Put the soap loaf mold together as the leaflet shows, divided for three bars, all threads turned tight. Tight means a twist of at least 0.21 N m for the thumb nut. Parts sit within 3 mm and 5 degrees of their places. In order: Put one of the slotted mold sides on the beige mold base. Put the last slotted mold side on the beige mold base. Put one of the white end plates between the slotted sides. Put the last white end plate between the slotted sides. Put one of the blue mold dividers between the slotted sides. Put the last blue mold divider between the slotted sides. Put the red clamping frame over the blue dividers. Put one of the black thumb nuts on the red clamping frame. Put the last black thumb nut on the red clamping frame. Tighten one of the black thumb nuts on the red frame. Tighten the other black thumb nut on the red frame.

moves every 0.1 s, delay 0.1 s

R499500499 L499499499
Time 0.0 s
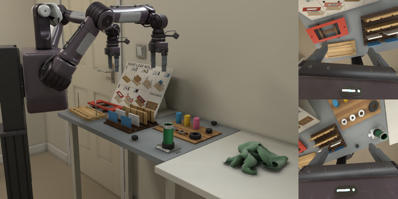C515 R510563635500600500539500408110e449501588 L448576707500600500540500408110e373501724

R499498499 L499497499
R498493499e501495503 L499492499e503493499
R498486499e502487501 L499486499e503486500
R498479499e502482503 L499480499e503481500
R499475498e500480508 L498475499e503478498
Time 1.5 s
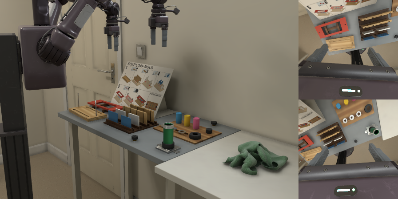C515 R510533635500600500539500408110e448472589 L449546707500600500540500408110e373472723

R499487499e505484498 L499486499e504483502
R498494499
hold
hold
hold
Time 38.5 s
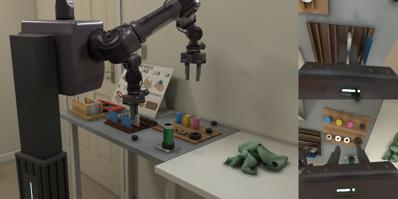C515 R550576634500600500585500447042e530489563 L479629648500600500426500433007e418521665

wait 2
L498485500
L498470500e495481501
L498454499e493472500
L496445501500498500500e488469501
L485449512500492499500e476472508
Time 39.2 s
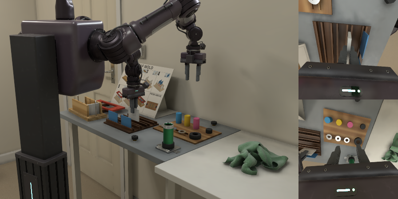C515 R550576634500600500585500447042e530489563 L479614649500600500426500433007e413510666

L471460523500486499500
L460478534500481499500
L453493540500477499500
L452499541500476498500e450502516
L452500540501476498500e448502512
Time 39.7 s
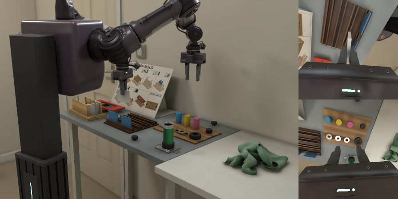C515 R550576634500600500585500447042e530489563 L460600665502600501452502412007e387504675

L452500539501476498500e450505508
L452499540501476498500e451506504
L452499541500476498500e452507500
L452500541500476498500e455508497
L453500541500476498500e457508494
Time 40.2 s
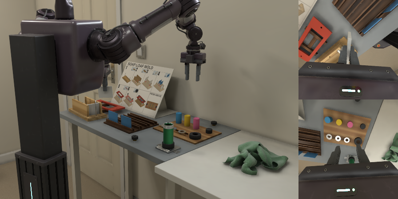C515 R550576634500600500585500447042e531489562 L434600687505600504497504400007e358508676

L453499541500476498500e461508492
L453499540500476498500e465509491
L453499539500476497500e471511491
L454501539500476497500e475510491
L457505537499478498500e484509494
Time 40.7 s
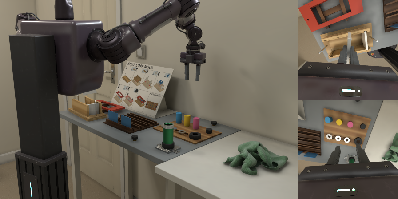C515 R550576634500600500585500447042e530489563 L408601710509599506542502409007e338513671

L468514527500484498500e493509498
L482519515500491499500
L493513506500496500500
hold
L501499498501500500500
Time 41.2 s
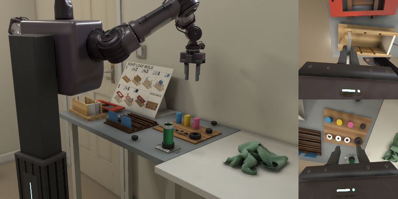C515 R550576634500600500585500447042e530489563 L396608721509599507561500421007e335516670

L500498497
hold
L500499499
L501502499
L502504498
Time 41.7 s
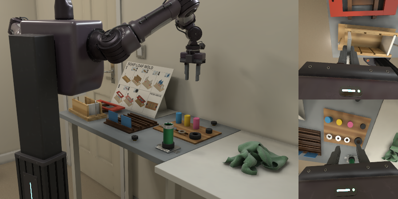C515 R550576634500600500585500447042e530489563 L396607721509599507561500421007e335516670

L501506498
L500506498
L498503498
L498501497499500501500
L499501498497500503500
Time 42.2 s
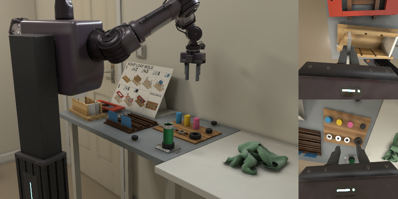C515 R550576634500600500585500447042e530489563 L396610720509599507561500421007e336517670

L501502500496500505500
L502503500496500506500
L502503500497500505500
L501501499
hold
